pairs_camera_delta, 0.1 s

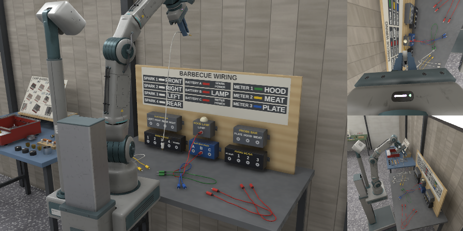R 52 -370 1553, 36 70 61, -33 71 -62, 12. Camera 773, -2 -96 -27

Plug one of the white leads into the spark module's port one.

position x=+0 y=+0 z=+0 grip=-12
